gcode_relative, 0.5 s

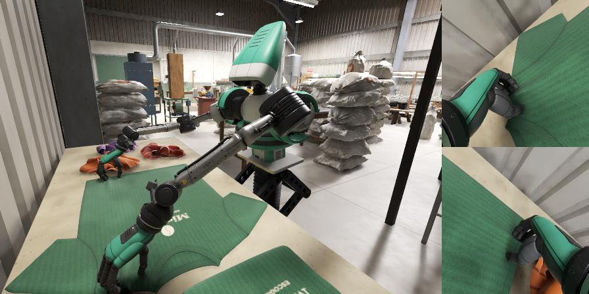R 674 -278 836, 1 0 -100, 100 -1 1, 41, tips 15 16 124, 21 73 126, 4 72 125, -12 71 122, -28 71 109. L 673 328 836, 0 0 -100, -100 0 0, 39, tips 15 -18 125, 21 -73 126, 4 -72 125, -12 -71 122, -28 -71 109. Base. Camera 678 774 1268, -47 -84 -29, -88 48 1

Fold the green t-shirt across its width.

T1 G91 G1 X0.0 Y0.0 Z0.0 A0.0 B0.0 C0.0 S24.5
T1 M100 (thumb) 0.0 5.2 0.3
T1 M100 (index) 0.0 -8.0 0.2
T1 M100 (middle) 0.0 -7.1 0.9
T1 M100 (ring) 0.0 -7.7 0.0
T1 M100 (little) -0.2 -7.3 0.1
T2 G91 G1 X0.0 Y0.0 Z0.0 A0.0 B0.0 C0.0 S20.2
T2 M100 (thumb) 0.1 -5.7 0.3
T2 M100 (index) 0.0 8.7 0.2
T2 M100 (middle) 0.0 7.6 0.0
T2 M100 (ring) 0.0 7.8 0.0
T2 M100 (little) -0.2 8.0 0.0
